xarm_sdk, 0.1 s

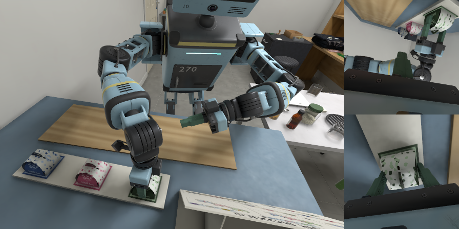R 666 -280 40, 0 0 -100, -96 29 0, 69. L 548 -153 175, -1 -94 -33, 100 -1 0, 0. Base. Camera 923 -263 534, -75 14 -64, 12 99 7
right.set_servo_cartesian([666.0, -280.4, 39.6, -179.9, -0.2, -107.0])
right.set_gripper_position(535)
left.set_servo_cartesian([548.3, -152.9, 174.7, 179.3, 70.5, 88.8])
left.set_gripper_position(0)
base.move(0.0, 0.0, 0.0)

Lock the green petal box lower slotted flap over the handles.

right.set_servo_cartesian([665.9, -280.3, 39.0, -179.9, -0.2, -106.9])
right.set_gripper_position(666)
left.set_servo_cartesian([548.5, -152.8, 174.6, 179.3, 70.5, 88.9])
left.set_gripper_position(3)
base.move(-0.2, 0.0, 0.0)
